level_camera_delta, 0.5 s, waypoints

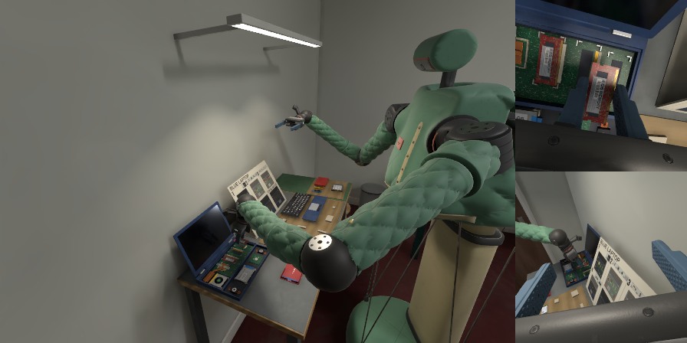R 142 297 1374, -73 14 -67, -68 -2 73, 110. L -121 691 875, -23 96 19, 46 -6 89, 29. Base. Camera 771, -2 38 92, 100 6 0

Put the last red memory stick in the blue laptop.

R500500500500500500500 L472542492501499499491 B500500500
